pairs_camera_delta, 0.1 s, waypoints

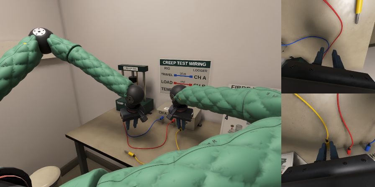R 213 176 837, 17 83 53, -84 -15 52, 12. L -48 169 826, -10 79 61, -92 17 -37, 28. Base. Camera 1388, -4 -94 -33

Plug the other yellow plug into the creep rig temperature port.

R: position x=+15 y=-1 z=+25 rotation rx=+0.0 ry=+0.2 rz=-0.3 grip=-12 | L: position x=+15 y=+26 z=-81 rotation rx=-0.9 ry=-16.5 rz=-5.6 | base forward=+0 left=+0 turn_left=+0.0
